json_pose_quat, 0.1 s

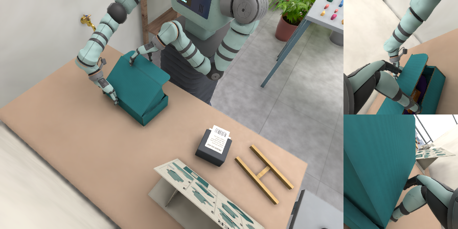R 555 -59 851, 7 0 -100, -5 100 0, 79, tips 12 -6 105, 17 85 105, 4 85 106. L 365 -35 972, 23 -10 -97, -88 39 -26, 81, tips 13 11 103, 17 -83 106, 4 -90 105. Base. Camera 785 510 1645, -41 -32 -86, -69 72 6
{"right": {"position": [0.555, -0.059, 0.851], "rotation": [0.035, -0.023, 0.999, -0.001], "gripper": 0.079, "thumb": [0.012, -0.006, 0.105], "index": [0.017, 0.085, 0.105], "middle": [0.004, 0.085, 0.106]}, "left": {"position": [0.365, -0.035, 0.972], "rotation": [0.071, -0.540, 0.831, -0.108], "gripper": 0.081, "thumb": [0.013, 0.011, 0.103], "index": [0.017, -0.083, 0.106], "middle": [0.004, -0.090, 0.105]}, "base": [0.000, 0.000, 0.000]}

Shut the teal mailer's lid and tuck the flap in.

{"right": {"position": [0.555, -0.058, 0.851], "rotation": [0.035, -0.024, 0.999, 0.000], "index": [0.018, 0.086, 0.105]}, "left": {"position": [0.365, -0.035, 0.971], "rotation": [0.070, -0.541, 0.831, -0.107], "thumb": [0.012, 0.010, 0.104], "index": [0.017, -0.078, 0.107]}}
